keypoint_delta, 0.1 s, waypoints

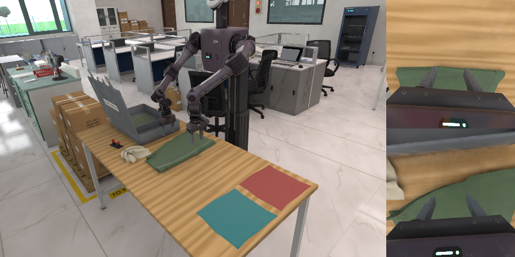R -213 781 1538, 0 100 0, 77 0 64, 70. L -17 722 1300, 0 100 0, -77 0 -63, 60. Base. Camera 1674, -2 44 90, 100 5 0

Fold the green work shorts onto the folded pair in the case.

R510482474509500506494500494 L500500499500500502500500501 B500500500
